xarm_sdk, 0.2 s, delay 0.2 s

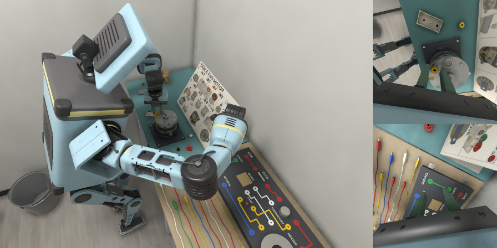R 496 -355 1013, -1 -1 -100, 86 52 -1, 42. L 336 6 996, 0 0 -100, 86 -50 0, 26. Base. Camera 50 -741 1794, 35 56 -75, 86 -50 3
right.set_servo_cartesian([496.4, -355.4, 1012.6, -179.3, 0.1, 121.1])
right.set_gripper_position(322)
left.set_servo_cartesian([336.3, 5.8, 995.6, 179.7, 0.1, 59.7])
left.set_gripper_position(198)
base.move(0.0, 0.0, 0.0)

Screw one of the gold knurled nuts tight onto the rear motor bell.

right.set_servo_cartesian([496.5, -355.3, 1012.6, -179.3, 0.1, 121.1])
left.set_servo_cartesian([336.1, 5.8, 995.7, 180.1, 0.2, 114.6])
base.move(-0.1, 0.2, 0.0)
